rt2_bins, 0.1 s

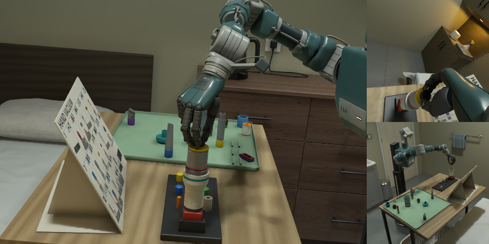R 571 166 237, 0 0 -100, 79 61 0, 19, tips 15 30 124, 24 64 125, 6 65 126, -9 40 59, -21 40 54. Base. Camera 880 1192 615, -24 -92 -31, -97 23 7

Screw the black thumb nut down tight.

0 128 128 128 127 128 90 243 128 128 128 128 128 128 128 128 128 128 128 128 128 129 127 128 128 128
